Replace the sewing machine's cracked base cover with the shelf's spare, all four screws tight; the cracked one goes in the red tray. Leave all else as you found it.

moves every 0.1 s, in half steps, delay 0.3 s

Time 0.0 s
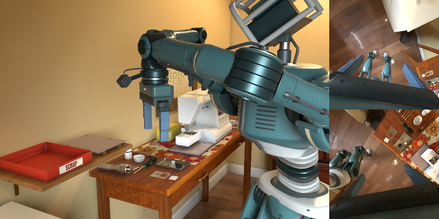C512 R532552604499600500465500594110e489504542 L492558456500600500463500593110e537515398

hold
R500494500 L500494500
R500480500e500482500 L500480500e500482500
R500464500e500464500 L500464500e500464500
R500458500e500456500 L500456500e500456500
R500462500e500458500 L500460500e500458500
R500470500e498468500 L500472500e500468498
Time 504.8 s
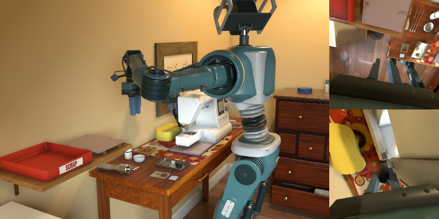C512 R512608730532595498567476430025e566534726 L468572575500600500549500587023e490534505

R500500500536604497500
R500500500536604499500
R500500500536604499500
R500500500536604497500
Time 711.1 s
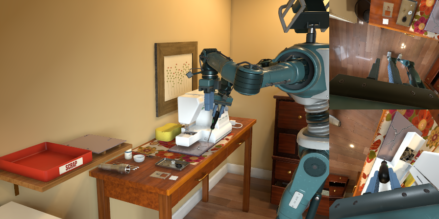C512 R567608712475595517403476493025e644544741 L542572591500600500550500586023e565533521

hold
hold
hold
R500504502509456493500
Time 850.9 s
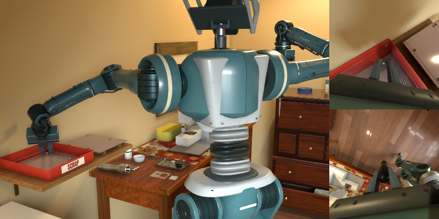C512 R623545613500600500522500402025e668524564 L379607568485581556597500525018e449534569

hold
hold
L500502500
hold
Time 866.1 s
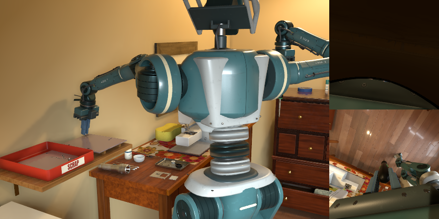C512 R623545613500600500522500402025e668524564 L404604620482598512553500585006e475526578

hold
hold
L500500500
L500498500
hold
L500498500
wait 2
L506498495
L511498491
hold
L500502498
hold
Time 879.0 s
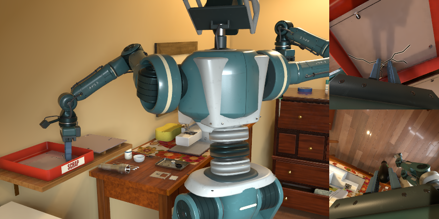C512 R623545613500600500522500402025e668524564 L405609551494600498462499592019e469516575

hold
hold
L500502500
L500498500
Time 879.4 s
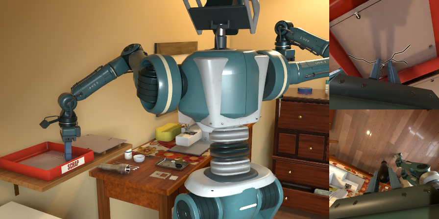C512 R623545613500600500522500402025e668524564 L405609550494600498462499592019e469516575

hold
L498498500
hold
hold
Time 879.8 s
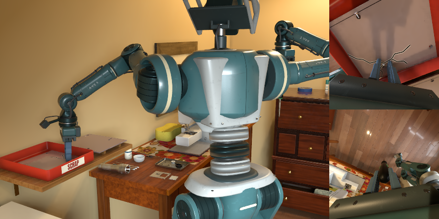C512 R623545613500600500522500402025e668524564 L405608550494600498462499592019e469516575

hold
hold
L502502498
hold
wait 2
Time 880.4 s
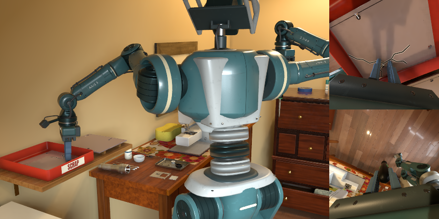C512 R623545613500600500522500402025e668524564 L405608550494600498462499592019e469516575

L498498500
L498498500500500500481
hold
hold
hold
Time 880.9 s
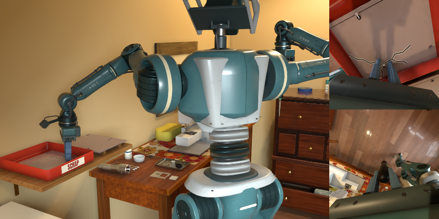C512 R623545613500600500522500402025e668524564 L405608550494600498462499592016e469516575

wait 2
L496494496
L491486495
L492472497
L494458499
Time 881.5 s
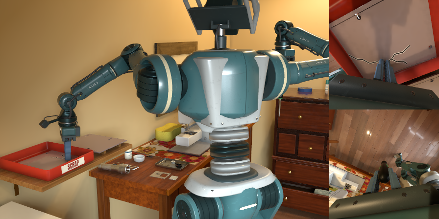C512 R623545613500600500522500402025e668524564 L405608550494600498462499592006e468516575

L500450502
L505452508500502500500
L507462513502514502500
L510476519505528506500e522474496
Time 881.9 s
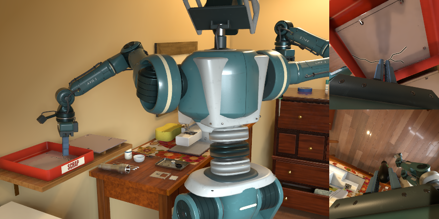C512 R623545613500600500522500402025e668524564 L403601549494600498462499592006e470512574

L512486523507534507500
L514492525507536509500
L514496527507536509500
L515496529509536507500e518480496
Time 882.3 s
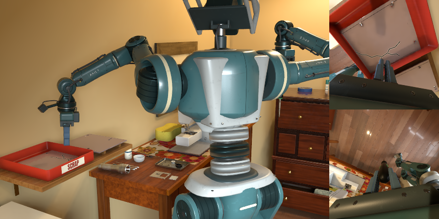C512 R623545613500600500522500402025e668524564 L405594553491600502475496597006e475506574

L515496529509536507500e509464487
L514496527509536507500e505460484
L517496529507536507500e509476489
L517496529507536507500
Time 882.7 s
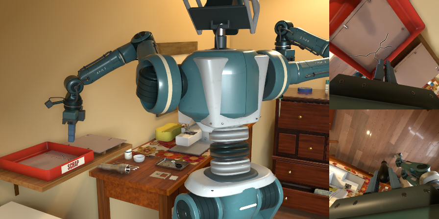C512 R623545613500600500522500402025e668524563 L408593559486598511503490599006e479501572

L517498529509534509500
L517498529509534509500e505480489
L517498529507536507500e494470482
L517498531507536507500e497478488
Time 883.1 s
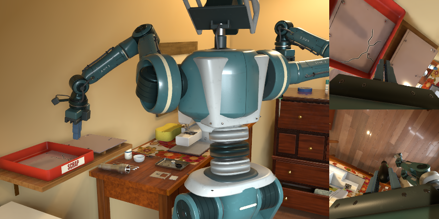C512 R623545613500600500522500402025e668524564 L411592564484597519527486595006e481498571

L517500531509536507500
L519500532509536507500
L519502530507536507500
L521502532507536509500
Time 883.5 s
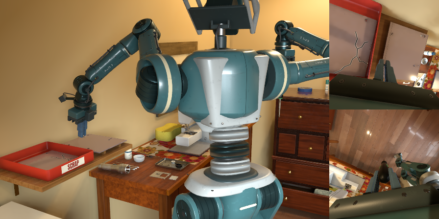C512 R623545613500600500522500402025e668524563 L415591572485594530555483582006e481493569

L521502532509536509500e500496496
L521502532509536507500e487482487
L519502532509536507500e487486491
L519504534509536507500e496498500
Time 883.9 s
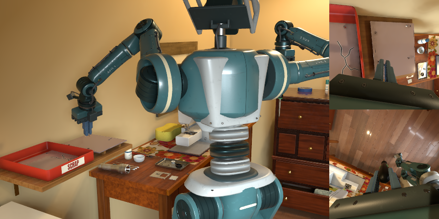C512 R623545613500600500522500402025e668524563 L420592579488591539576483562006e483493569

L521504534507536507500e500506504
L521504534507534509500e502506504
L521504532509534509500
L521504532509536507500
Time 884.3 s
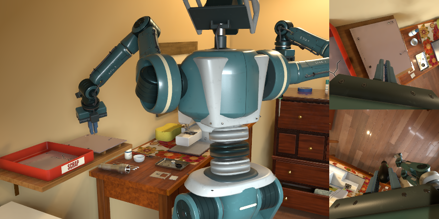C512 R623545613500600500522500402025e668524564 L424593586495588547591485538006e481492568

L521504532507536507500
L521504532507536507500
L521502532509536509500
L519504532509536509500
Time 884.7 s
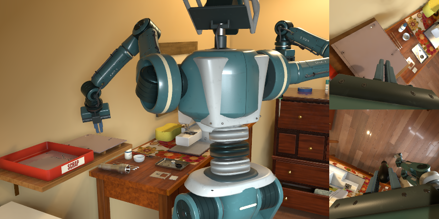C512 R623545613500600500522500402025e668524564 L428593592501585552598489515006e481494569

L519508530509536507500
L516512527507532507500e488512505
L512522517504520504500
L507528507502508502500
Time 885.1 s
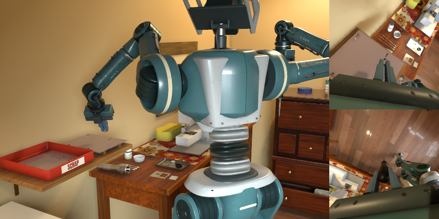C512 R623545613500600500522500402025e668524564 L433594601512582555599497484006e481498571

L502522504
L500512502
L500506500
hold
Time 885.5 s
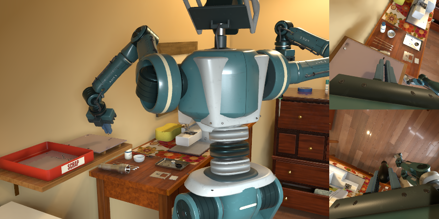C512 R623545613500600500522500402025e668524563 L435598604517581556596500471006e479500572

hold
hold
L497504494
L497508490
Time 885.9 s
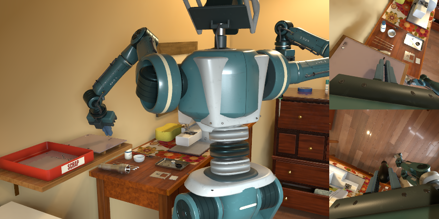C512 R623545613500600500522500402025e668524563 L435600604516581556596500472006e479502572

L499508494
L500504502
L501502506
L500502504
L500502502
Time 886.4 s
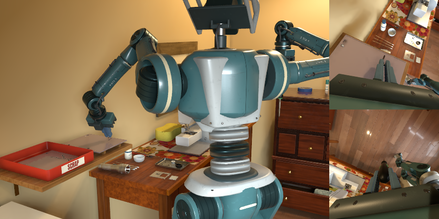C512 R623545613500600500522500402025e668524563 L435602603516581556596500472006e478502573

hold
hold
L500500502
hold
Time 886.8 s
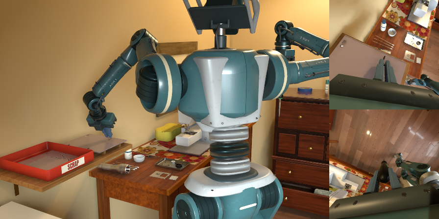C512 R623545613500600500522500402025e668524563 L435602604516581556596500472006e478503573

L500502502
hold
L500500500
hold
hold
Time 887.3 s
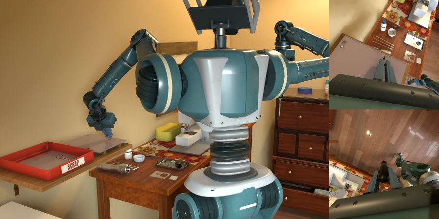C512 R623545613500600500522500402025e668524563 L435602604516581556596500472006e478503573

L500500502
hold
L500502502
hold
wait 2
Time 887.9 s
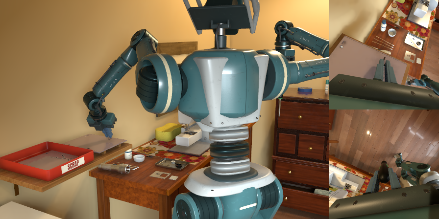C512 R623545613500600500522500402025e668524563 L435602604516581556596500472006e478503573

hold
L500502502
hold
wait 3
L502500502
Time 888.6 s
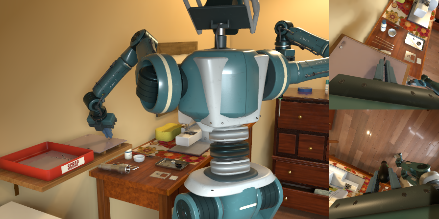C512 R623545613500600500522500402025e668524563 L435603605516581556596500472006e478503573

hold
hold
hold
L500502500
L500502502
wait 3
